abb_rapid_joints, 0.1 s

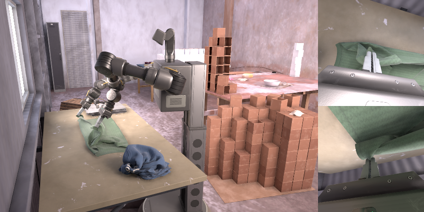R joints 73 52 -88 78 -36 -14 95, 701 -408 872, 63 14 -77, -22 98 0, 3. L joints 109 -9 -123 112 -73 -20 45, 511 48 935, 53 13 -84, 26 -97 1, 3. Torso joints 738. Base. Camera 331 1533 1467, -13 -95 -27, -99 14 0
T_ROB_R: MoveAbsJ [73.0,52.2,-88.4,78.5,-36.0,-13.9,94.6], vmax, fine, tool0;
T_ROB_R: g_MoveTo 3.0;
T_ROB_L: MoveAbsJ [108.5,-8.8,-122.8,112.1,-73.1,-20.0,45.2], vmax, fine, tool0;
T_ROB_L: g_MoveTo 2.6;
Set_torso [737.6];
Set_base [0.0,0.0,0.0];

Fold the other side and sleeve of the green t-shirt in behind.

T_ROB_R: MoveAbsJ [71.0,53.3,-88.5,79.3,-32.8,-13.6,92.6], vmax, fine, tool0;
T_ROB_R: g_MoveTo 0.0;
T_ROB_L: MoveAbsJ [105.1,-11.5,-124.4,112.6,-74.3,-22.1,49.2], vmax, fine, tool0;
T_ROB_L: g_MoveTo 0.0;
